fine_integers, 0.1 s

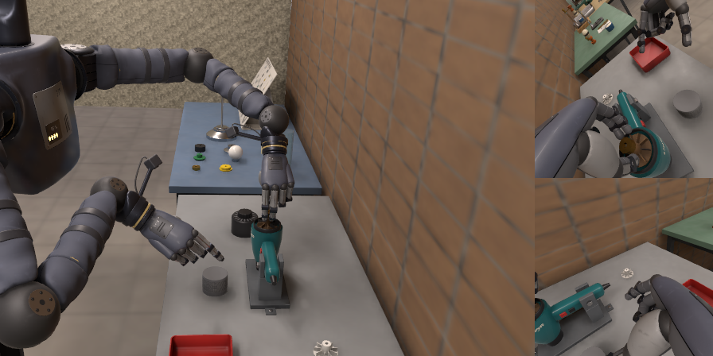R 434 -45 161, 45 55 -71, 77 -63 0, 59, tips 15 -4 124, 15 97 126, 6 44 74, -10 40 66, -22 39 60. L 556 127 171, 0 1 -100, -17 99 1, 28, tips 15 -25 125, 23 -69 126, 7 -68 126, -10 -40 66, -22 -39 59. Camera 612 -1001 735, -5 92 -39, 100 8 5
43371,-4475,16062,-23813,-11285,-9829,5875,1470,-355,12442,1502,9684,12560,626,4356,7404,-973,4041,6607,-2172,3870,5955,55627,12684,17060,2693,-31293,-88,2831,1537,-2509,12462,2325,-6873,12552,665,-6805,12556,-1005,-4037,6576,-2157,-3913,5941

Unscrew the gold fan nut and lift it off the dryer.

43412,-4476,16052,-23812,-11284,-9823,5823,1477,-348,12445,1512,9626,12549,627,4358,7415,-975,4062,6573,-2156,3864,5956,55667,12682,17049,-4316,-31128,-97,2819,1551,-2516,12464,2303,-6939,12557,642,-6834,12570,-1008,-4037,6545,-2123,-3921,5929
